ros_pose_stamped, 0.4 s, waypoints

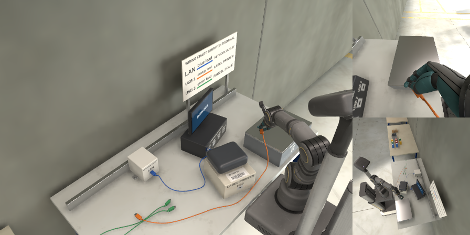R 353 -156 194, 64 14 -75, -32 -84 -43, 0, tips 11 46 99, 18 37 103, 3 50 107. Base. Camera -198 894 1219, 57 -52 -64, -70 -71 -4
pose: {position: {x: 0.3528, y: -0.1558, z: 0.1945}, orientation: {x: -0.907, y: 0.230, z: -0.315, w: 0.158}}
gripper: {position: 0.0000}
thumb: {thumb_x: 0.0111, thumb_y: 0.0459, thumb_z: 0.0993}
index: {index_x: 0.0176, index_y: 0.0368, index_z: 0.1027}
middle: {middle_x: 0.0028, middle_y: 0.0497, middle_z: 0.1070}
base: {forward: 0.0000, left: 0.0000, turn_left: 0.000}

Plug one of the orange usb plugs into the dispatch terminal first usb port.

pose: {position: {x: 0.3360, y: -0.2370, z: 0.1644}, orientation: {x: -0.899, y: 0.308, z: -0.304, w: -0.061}}
thumb: {thumb_x: 0.0148, thumb_y: 0.0528, thumb_z: 0.0955}
index: {index_x: 0.0166, index_y: 0.0312, index_z: 0.0998}
middle: {middle_x: 0.0039, middle_y: 0.0391, middle_z: 0.1018}
